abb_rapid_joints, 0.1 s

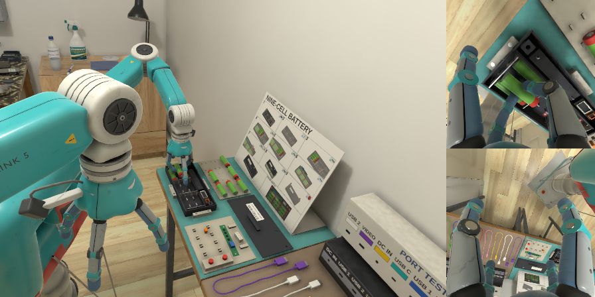R joints 151 75 -105 106 138 -99 -33, 345 -238 329, 0 0 -100, 0 100 0, 126, tips 0 -73 123, 72 0 123, 0 72 123, -72 0 123. L joints 110 93 -108 134 -81 70 84, 344 339 40, 0 1 -100, 89 45 0, 13, tips 0 13 122, 79 0 120, 0 -13 122, -76 0 122. Torso joints 306. Base. Camera 484 -544 699, 1 85 -53, 99 6 11
T_ROB_R: MoveAbsJ [150.9,75.0,-104.6,105.6,138.4,-99.4,-33.4], vmax, fine, tool0;
T_ROB_R: g_MoveTo 126.1;
T_ROB_R: Set_thumb [0.0,-72.6,123.2];
T_ROB_R: Set_index [72.4,0.0,123.3];
T_ROB_R: Set_middle [0.0,72.4,123.3];
T_ROB_R: Set_ring [-72.4,0.0,123.3];
T_ROB_L: MoveAbsJ [109.7,93.2,-108.2,133.9,-81.1,70.5,83.8], vmax, fine, tool0;
T_ROB_L: g_MoveTo 13.1;
T_ROB_L: Set_thumb [0.0,13.2,122.3];
T_ROB_L: Set_index [79.5,0.0,120.4];
T_ROB_L: Set_middle [0.0,-13.3,122.2];
T_ROB_L: Set_ring [-75.6,0.0,122.2];
Set_torso [305.6];
Set_base [0.0,0.0,0.0];

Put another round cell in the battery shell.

T_ROB_L: MoveAbsJ [108.9,93.0,-108.4,134.0,-81.9,69.7,84.1], vmax, fine, tool0;
T_ROB_L: g_MoveTo 0.0;
T_ROB_L: Set_thumb [0.0,7.3,119.4];
T_ROB_L: Set_index [79.9,0.0,120.2];
T_ROB_L: Set_middle [0.0,-3.9,117.4];
T_ROB_L: Set_ring [-76.1,0.0,121.7];
